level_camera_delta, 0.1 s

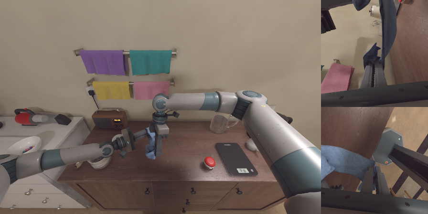R -15 492 306, -7 95 -32, 28 -29 -92, 8. L -63 515 468, 84 6 53, 9 96 -26, 4. Base. Head 0 35. Camera 801, 0 58 82, 100 0 0

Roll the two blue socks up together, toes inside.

R496482505503500500498 L501500500512500508501 B500500500 E499500
